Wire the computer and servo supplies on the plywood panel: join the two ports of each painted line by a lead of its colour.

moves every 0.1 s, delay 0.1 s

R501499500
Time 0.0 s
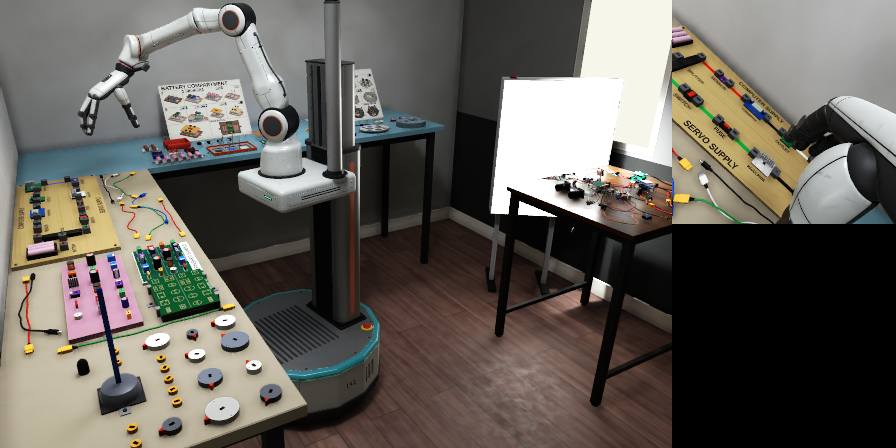C523 R295604724500600500423500436136t521485675i530648677m506649678r482650673l460647646e415518723

Ri499500500m500497500
Ri497500500m500473498r500485502l500497502
Ri494500500m501438479r501441491l502469509
Ri493500499m502424446r502417458l509424494
Rm503445439r503430425l510414454
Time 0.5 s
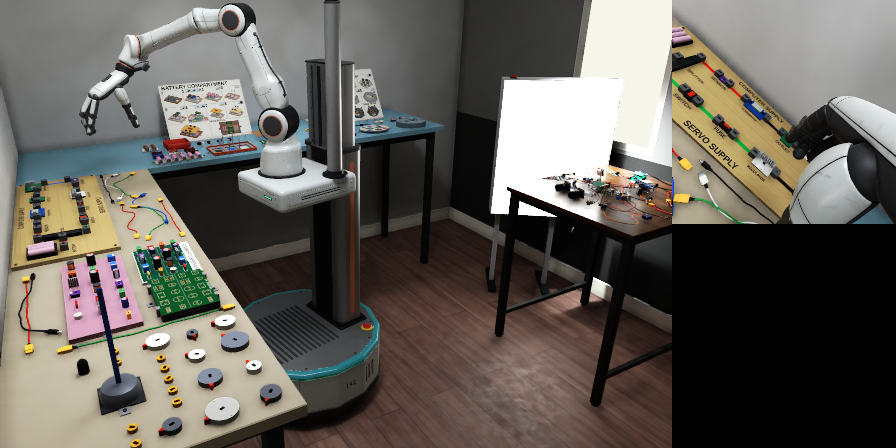C523 R295604724500600500423500436118t521485675i525648677m506600666r483607670l462626654e415518723

Rm502477457r502469435l506446436
Rm501495484l501487452
Rm500499491r501500491l499502479
Rm500500494r501500497l501500495
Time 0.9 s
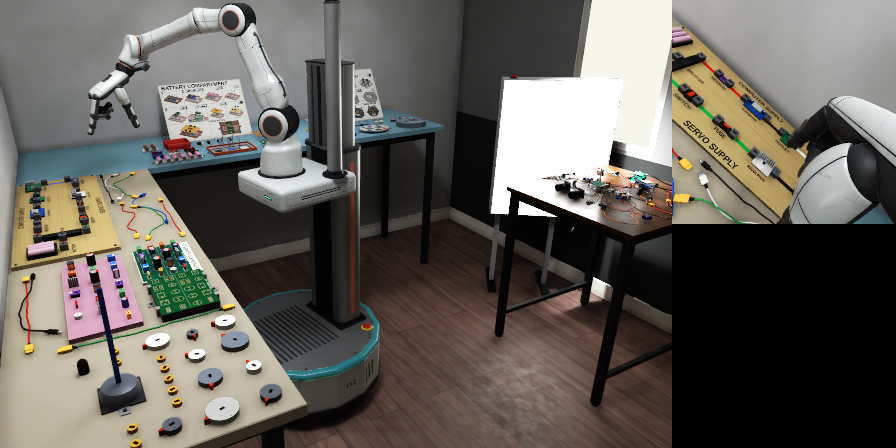C523 R295604724500600500423500436097t521484675i522643678m509562611r485557596l469555591e415518723

Rl501499496 B504501498
Rl501500497 B514503492
B529505484
Rl501501499 B542507477
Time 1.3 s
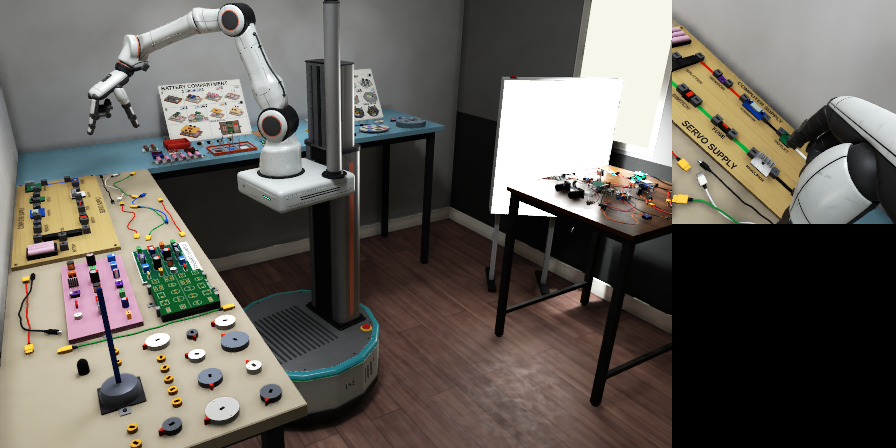C523 R293604724499600500422499438097t521484675i522643678m509562606r486557594l469555585e411517719

B552509472
B557510468
B559510466
B557509468
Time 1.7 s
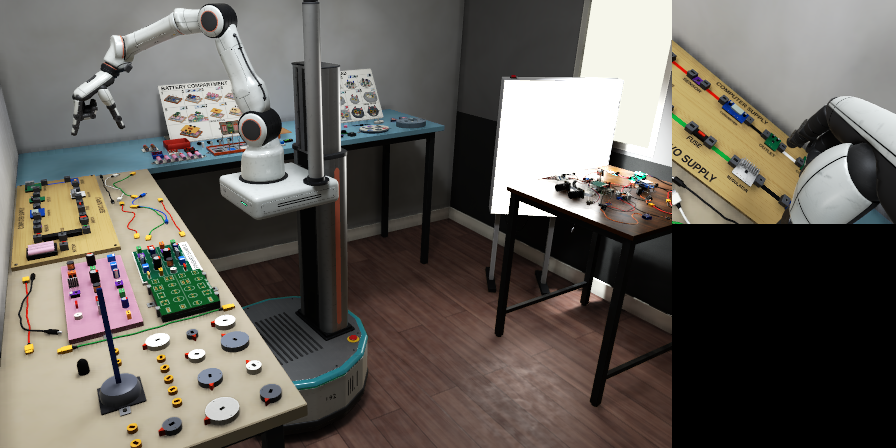C523 R278604721500600500417500445097t521484675i522643678m509562606r486557594l470555585e395518706

B551508471
B543507475
B531506482
B518504490
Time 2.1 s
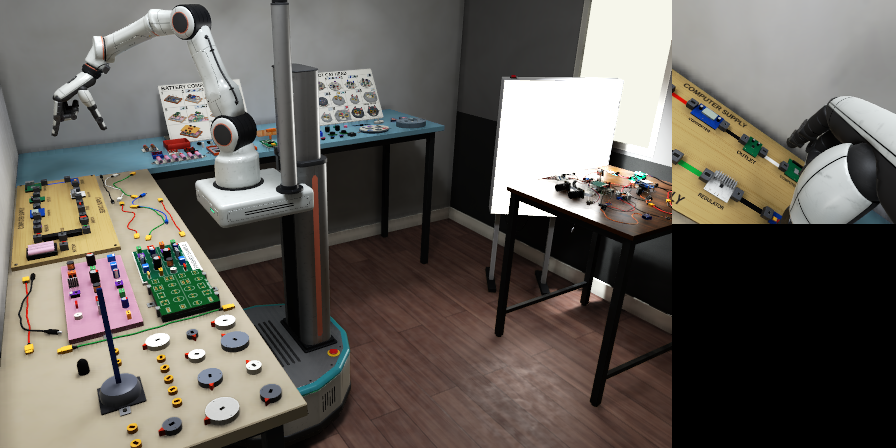C523 R262604720500600500412500452097t521484675i522643678m509562606r486557594l470555585e380518696

hold
hold
hold
hold
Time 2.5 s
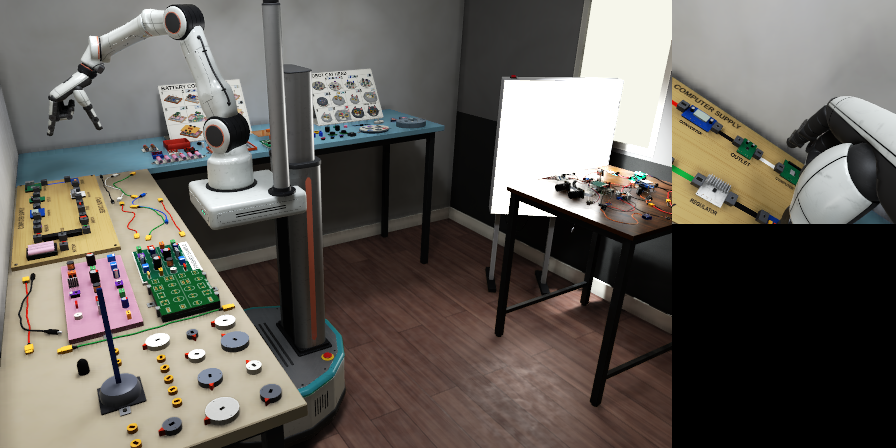C523 R262604720500600500412500453097t521484675i522643678m509562606r486557594l470555585e379517695

hold
hold
hold
hold
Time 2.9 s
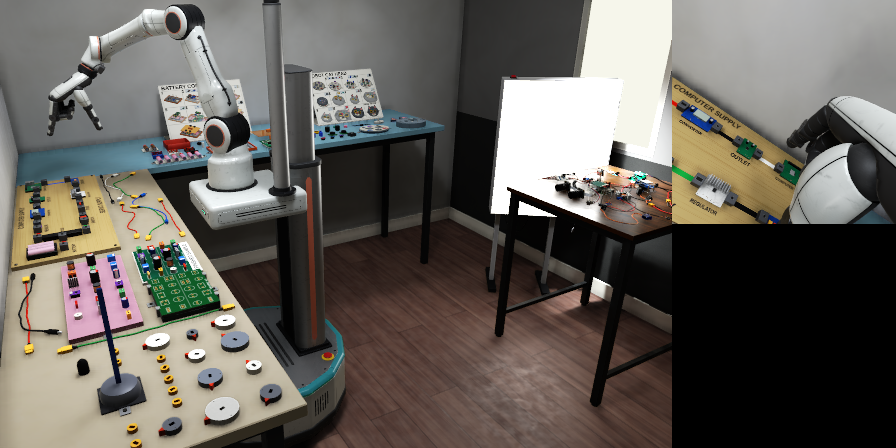C523 R262604720500600500412500453097t521484675i522643678m509562606r486557594l470555585e379518695

hold
R502500501501501500500
R503501503501502499500
R504502505501503498500
R505503507502503498500
R506504508503504498500
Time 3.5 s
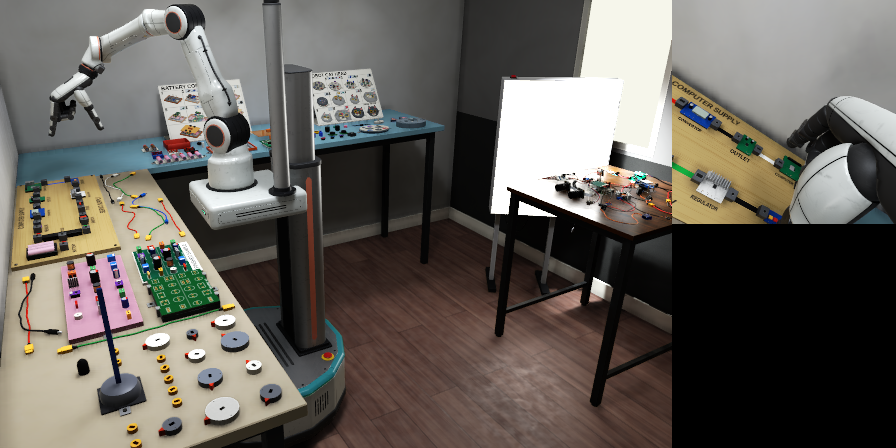C523 R263606722502600502410503456097t521484675i522643678m509562606r486557594l470555585e380517695

R507504511504505497500
R507505513505506497500
R508505514506507497500
R509505516506508497500
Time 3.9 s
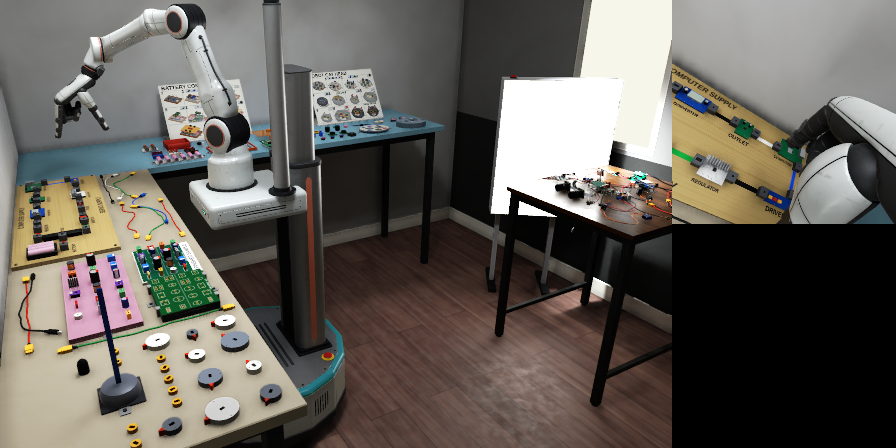C523 R266608728507599508407510465097t521484675i522643678m509562606r486557594l470555585e381517694

R509504517506508498500
R509504519507509498500
R510503521508510498500
R510502522509510499500
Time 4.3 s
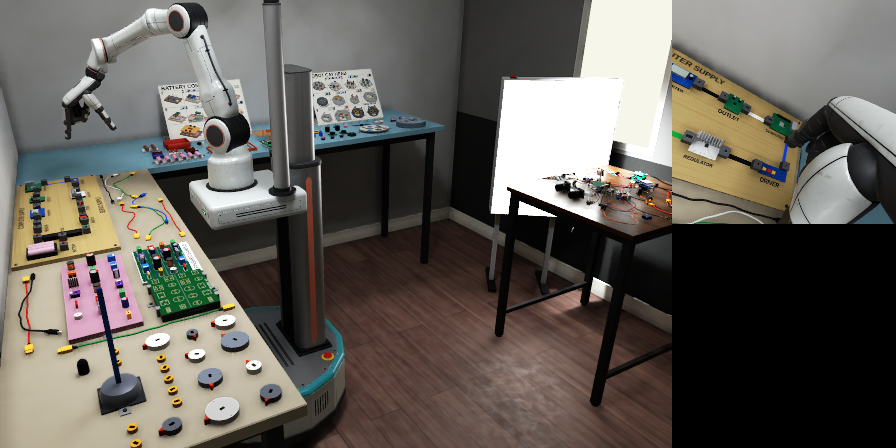C523 R270610737512598516403515480097t521484675i522643678m509562606r486557594l470555585e383516694

R509500523509510500500
R508499522509510501500
R507498523510510501500
R507495524511510502500
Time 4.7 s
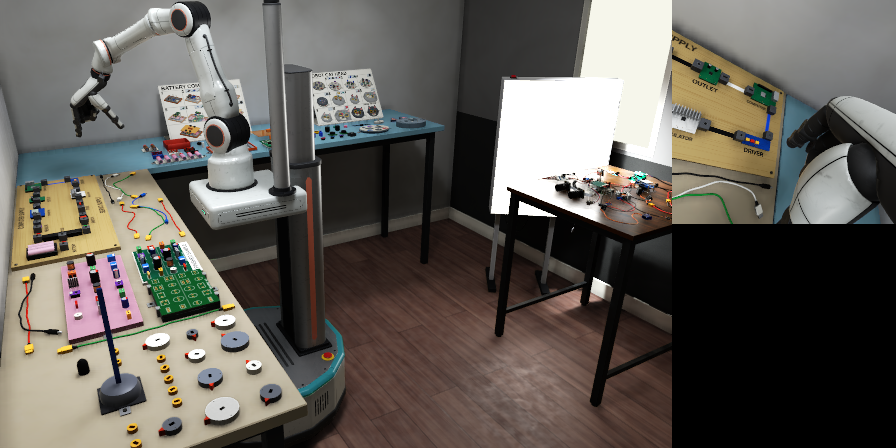C523 R273610747514596525401515495097t521484675i522643678m509562606r486557594l470555585e386515692

R505494523510509504500
R504492521510508506500
R503490520510507506500
R501489518510506507500
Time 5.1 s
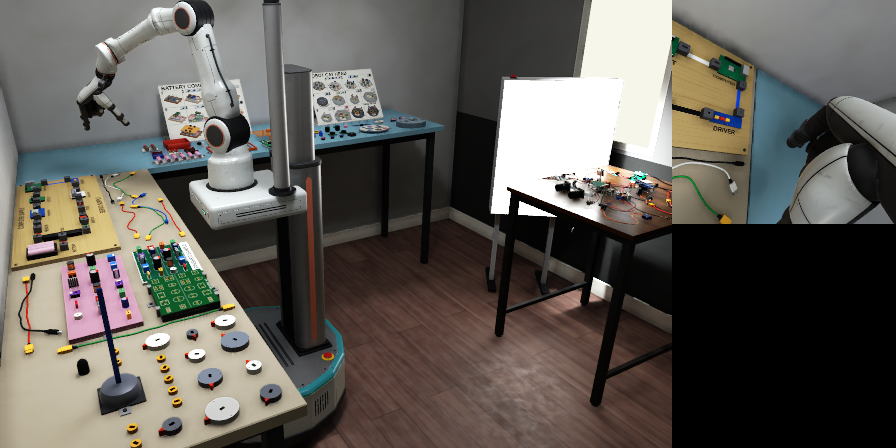C523 R274607759511592537401507512097t521484675i522643678m509562606r486557594l470555585e389514691

R498488516509506509500
R497486512508504509500
R496486509507503510500
R495485506506501511500
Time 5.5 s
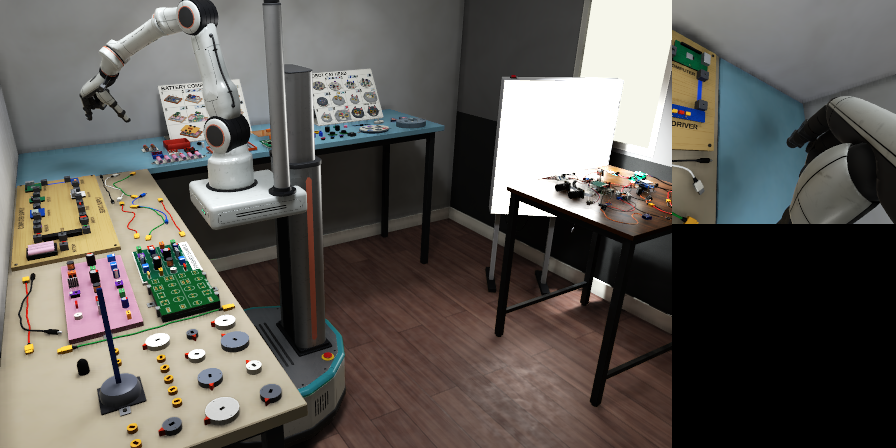C523 R273602765503589546402493519097t521484675i522643678m509562606r486557594l470555585e393513689

R494487501505499510500
R493487497504498510500
R492488493503497510500
R492490489501496510500
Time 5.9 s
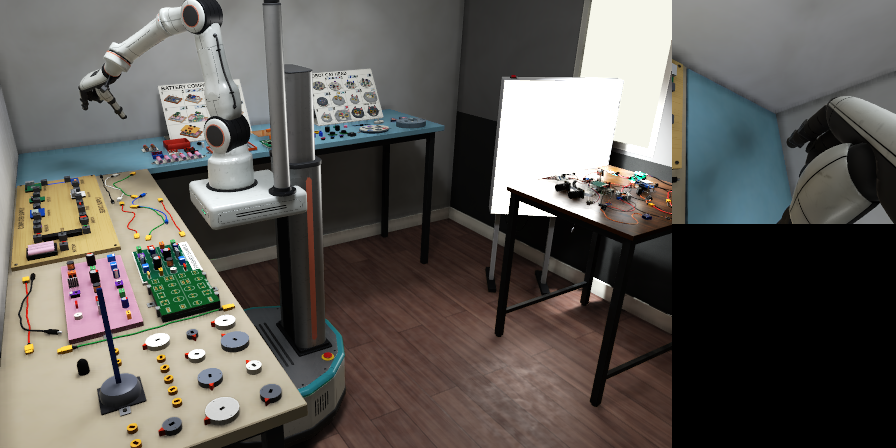C523 R268596765486585551404475516097t521484675i522643678m509562606r486557594l470555585e397513687

R493492484499495509500
R494495481497494508500
R496497478496493507500
R497500476495492506500
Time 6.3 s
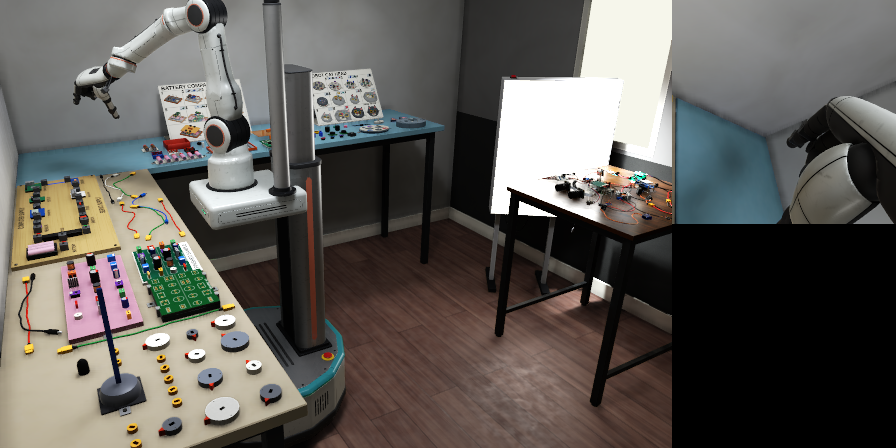C523 R265593757472584547407464508097t521484675i522643678m509562606r486557594l470555585e401512684

R499504472494492504500
R502506471493491502500
R505509470492491500500
R508512469491492499500
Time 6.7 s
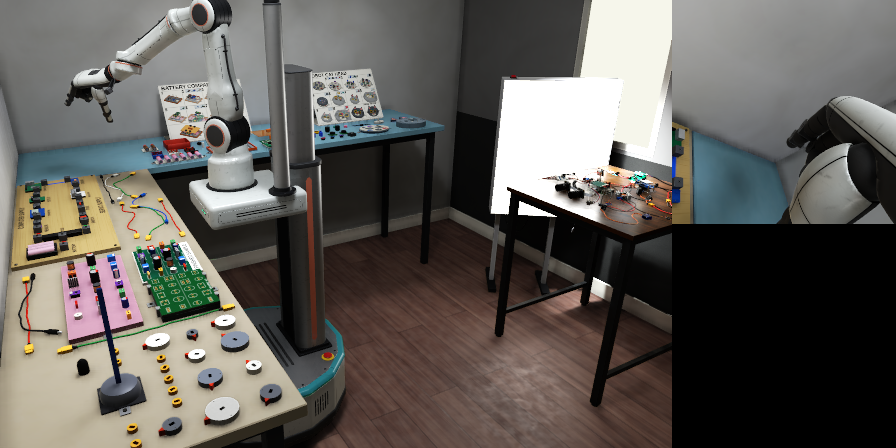C523 R265595744463586535408461500097t521484675i522643678m509562606r486557594l470555585e405512683

R510513469491492498500
R512514471491492497500
R514515472491493495500
R516516473491494494500
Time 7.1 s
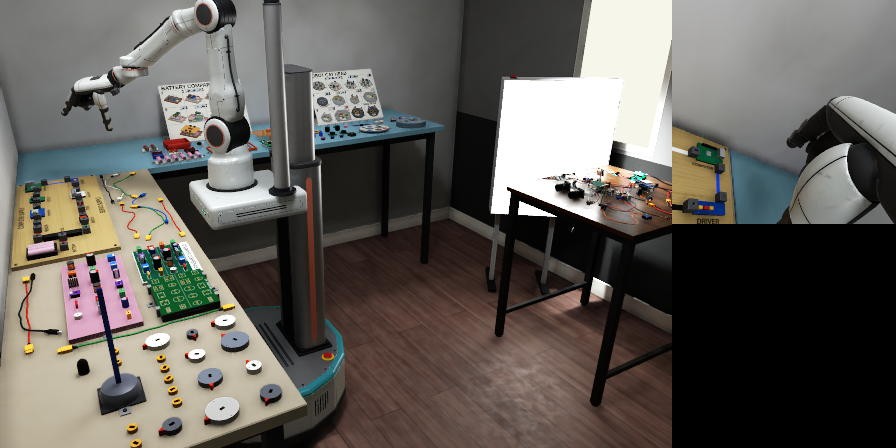C523 R270601730464591520407465494097t521484675i522643678m509562606r486557594l470555585e408512681

R518516475492495494500
R519515478492496493500
R520516479492496492500
R520515481493496492500
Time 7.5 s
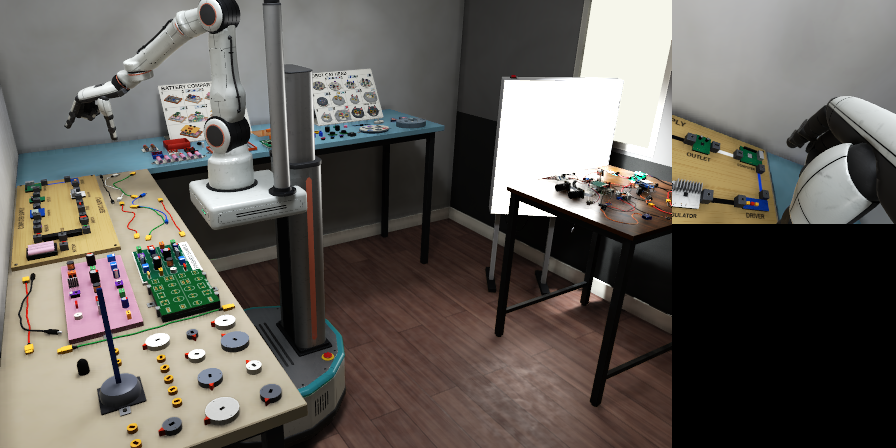C523 R278608720471595509404472492097t521484675i522643678m509562606r486557594l470555585e411512679

R521515483494497492500
R520513485495498492500
R519512487495498492500
R518511489496499492500
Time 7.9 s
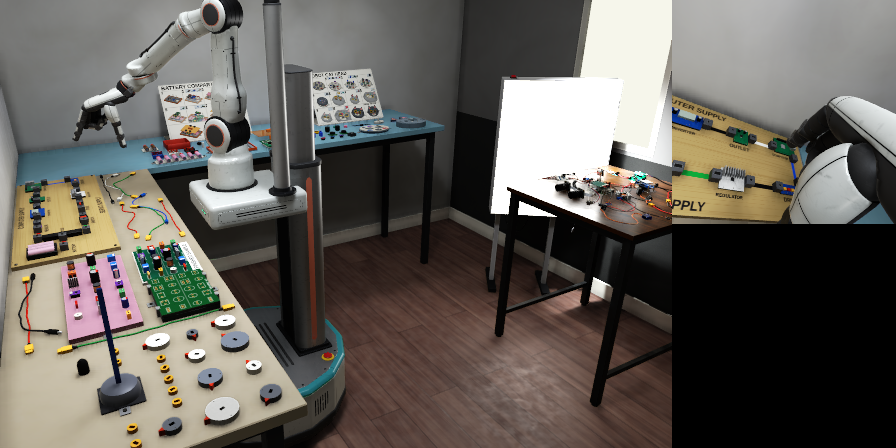C523 R287614712482598500402482489097t521484675i522643678m509562606r486557594l470555585e413512678

R516510491496499493500
R515508492497499494500
R513507493498500495500
R511505494498500495500
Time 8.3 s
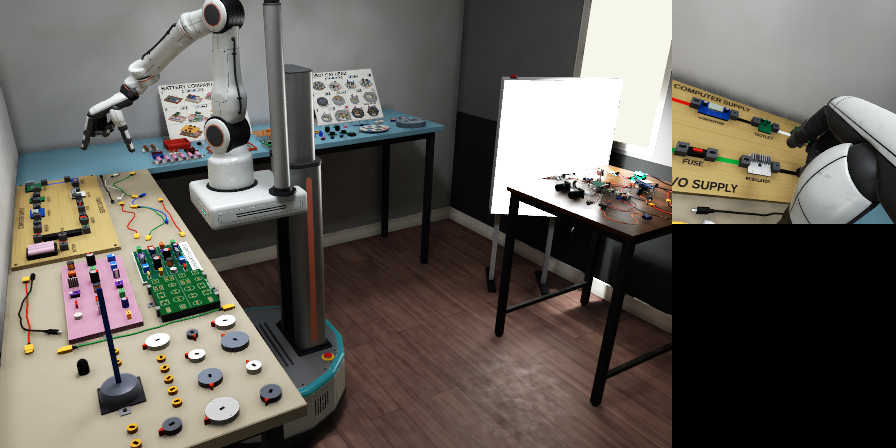C523 R295619709492600495401491489097t521484675i522643678m509562606r486557594l470555585e414512677

R509504496498500496500
R506503498499500497500
R504502498
hold
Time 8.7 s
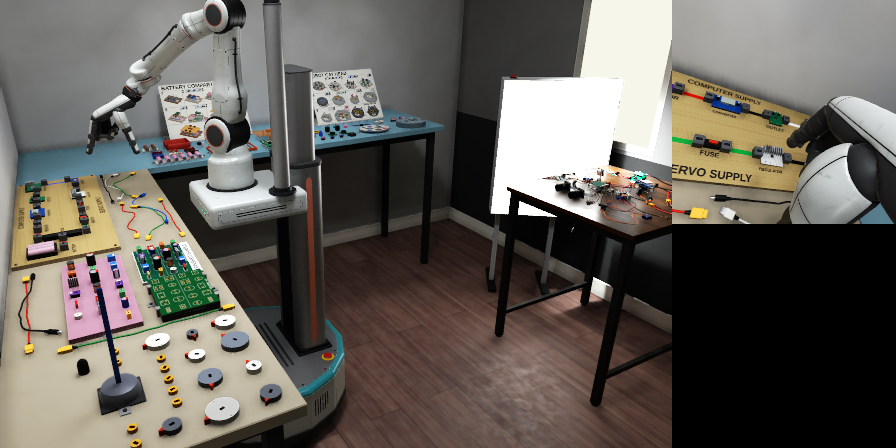C523 R299621707497600493401496489097t521484675i522643678m509562606r486557594l470555585e415512677

hold
hold
R500508501t500504501i500498500
R500518501t500509501i500492500
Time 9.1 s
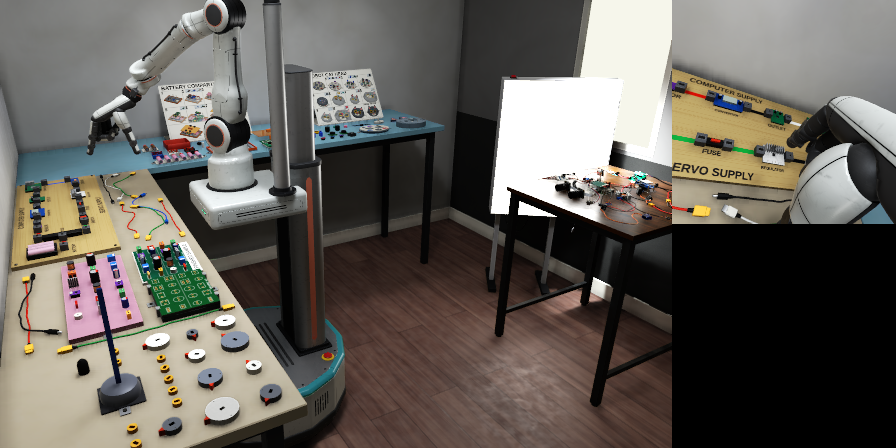C523 R299623707497600493401497489092t521487676i522639679m509562606r486557594l470555585e414512677

R500527501t500514501i500492500
R500532501t500513500i500493498
R500538501500500501500t500512500i500492499
R500542501500500503500t500513500i500489500
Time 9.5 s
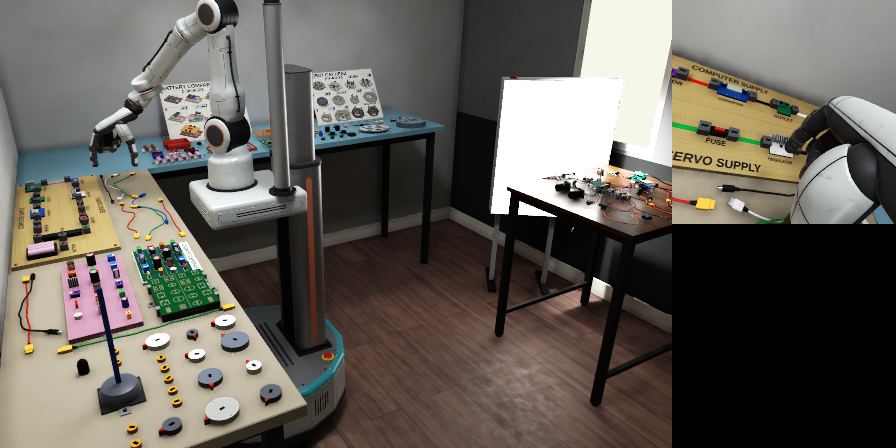C523 R299636707497600493401496489073t522502676i522630678m509562606r486557594l470555585e406512682

R501540500t500513500i500487500
R501534499501500500500t500512500i500487500
R501528499t500510499i499488494
R500520499500500499500t500509495i500488486
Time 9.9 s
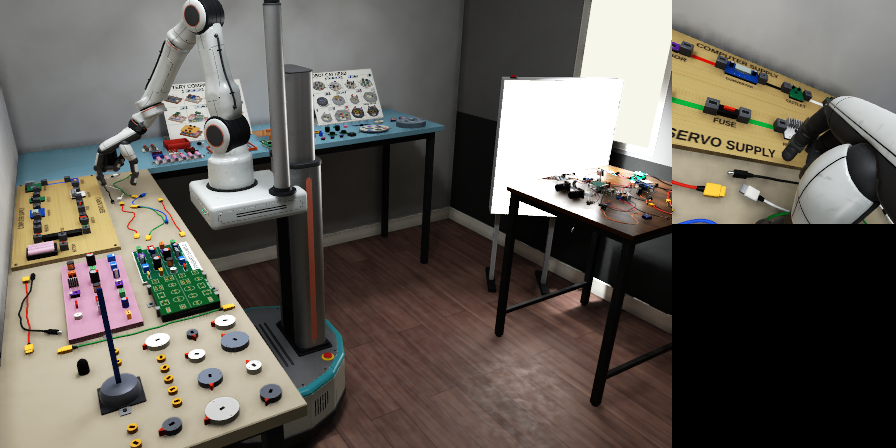C523 R299653707497600493401496489046t522519676i521610674m509562606r486557594l470555585e394513688

R500510499t500510487i502488479
R500502499t501509483i502490485
Rt500503491i502490493
Rt501504490i501490499
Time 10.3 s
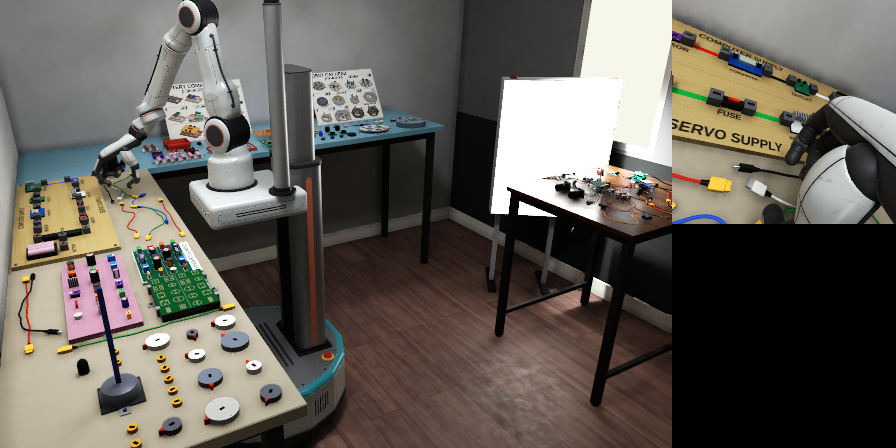C523 R299654707498600493401497489029t523529661i524598657m509562606r486557594l470555585e392514689

Rt501509494i500495500
Rt502512495i501495500
Rt501510499i500496500
hold
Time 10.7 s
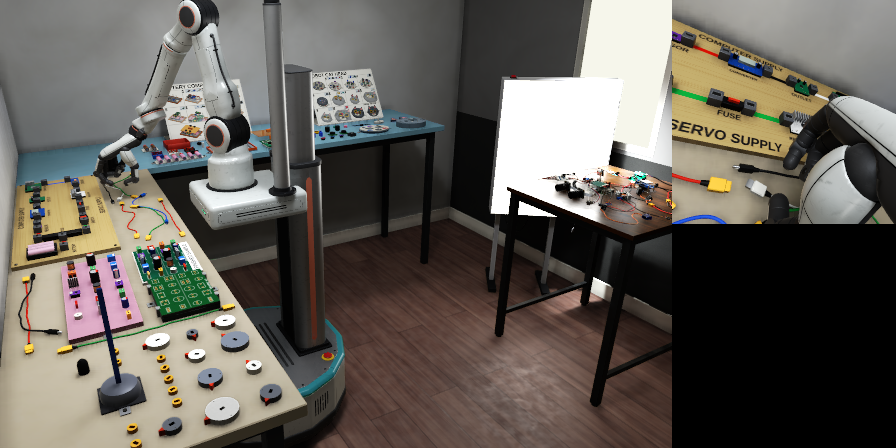C523 R299654707497600493401497489015t524540655i525590657m509561606r486557594l470555585e392513689

Rt500501500i500498500
Rt500501500
R500506497t500502500
R500515495t500500499i500498499
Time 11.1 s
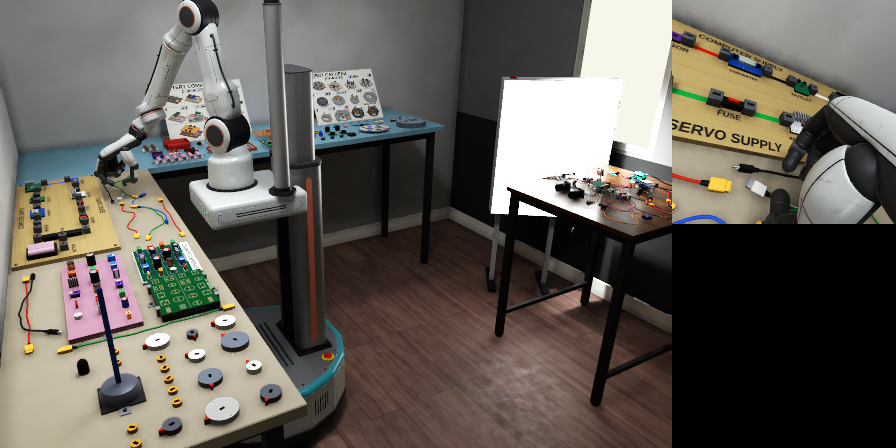C523 R299656706497600493401497488011t524543655i525589657m509561606r486557594l470555585e391514690

R500521495t500501500i500499500
R501522497t500502500
R501519498
R501514499
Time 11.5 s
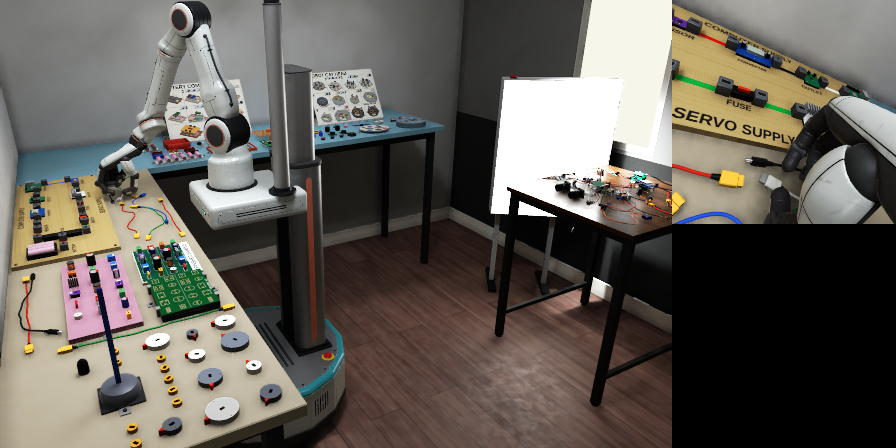C523 R299665705498600493401497488009t524544655i525589657m509561606r486557594l470555585e383516693

R501507500
R501502500
hold
R500501500500500501500t500499500i500500499
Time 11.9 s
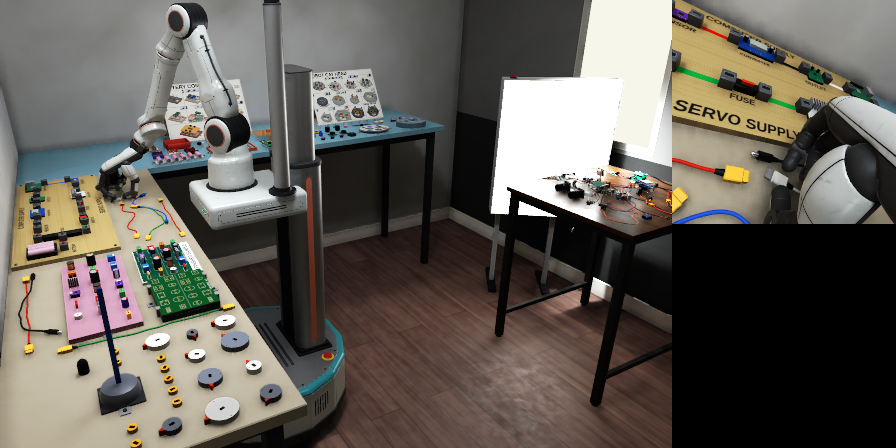C523 R299666705498600493401497489008t524546654i525589657m509561606r486557594l470555585e382517694

hold
hold
Rt500500501i500498500
Rt500504501i500496501
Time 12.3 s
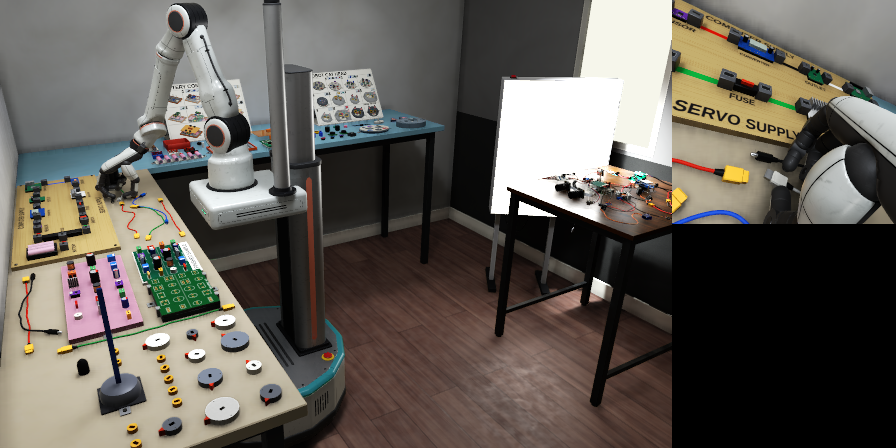C523 R298666705498600493401497489008t525545654i525588656m509561606r486557594l470555585e382517694

hold
Rt500504500i501495500
Rt499503500i501494499
Rt499503500i500494499
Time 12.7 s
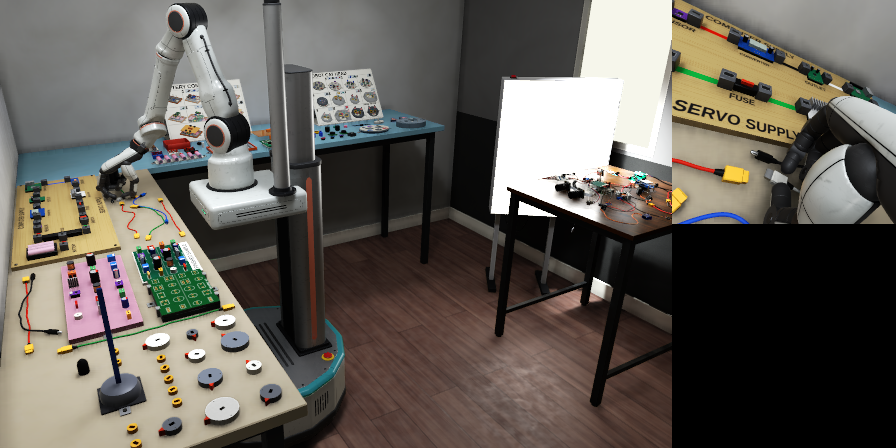C523 R298666705497600493401497489001t525550655i526583657m509561606r486557594l470555585e382517694

Rt499503500i500495500
Rt500501499i500497499m500500499r500500499l500500499
R501500500t500503498i501495498m500500496r500501497l500501497
R501498500t500504498m500500495r500500496l500500496
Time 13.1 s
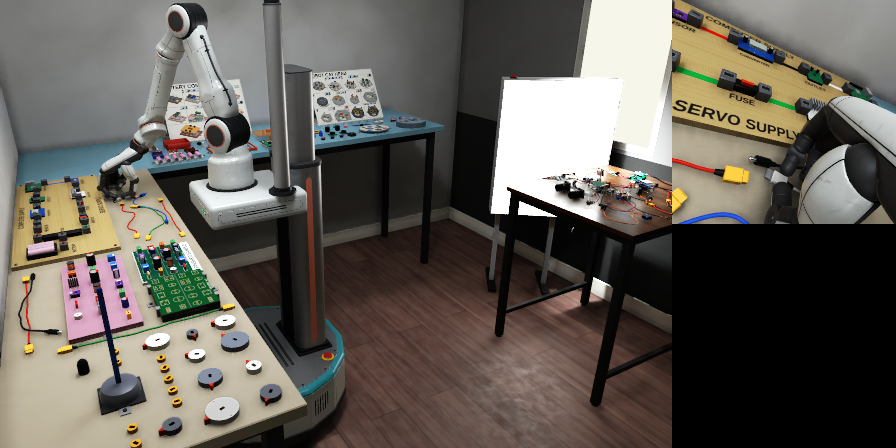C523 R298666705497600493401496489000t525550654i526581657m509561603r486557592l470556583e382517694

R501494500m500500495r500500496l501500496
R501490500i501495498m500500496r500500496l501501496
R500487500m500500496r500500496l501501496
R500489499i500496498m500500496r499501496l500501497
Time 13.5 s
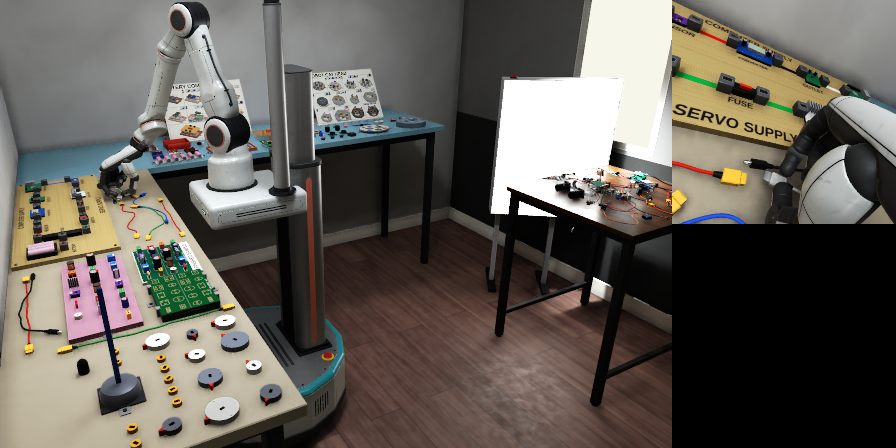C523 R299663705497600493401496489000t524550655i526581657m509562598r486557587l470557578e385515693

Rt500503498m500501496l500501497
Rr499502498
Rr500502498
R500499500
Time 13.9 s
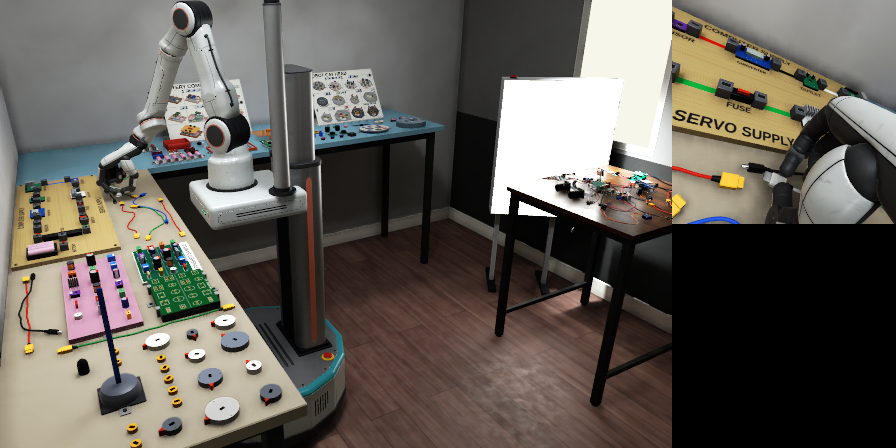C523 R299662705497600493401496489001t524550654i526581657m509563594r486559584l470558576e386515692

R500492500501496502500
R501483498502492503500
R502482494502487504500t501504499
R502488491502484504500
